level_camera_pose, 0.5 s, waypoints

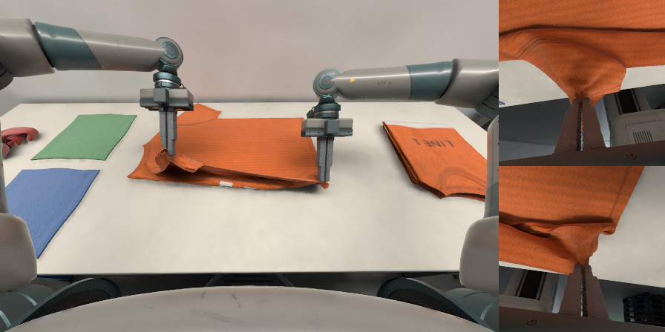R 219 409 276, 0 70 -72, 100 0 0, 4. L -227 347 321, -1 65 -76, 100 0 -1, 4. Base. Head 0 52. Camera 1288, 0 79 61, 100 0 0
R555602319500570428600500500004 L443587330499565424600500499004 B500500500 E500500

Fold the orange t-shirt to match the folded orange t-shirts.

R555604310500581442600500499001 L442587307500573432600500500004
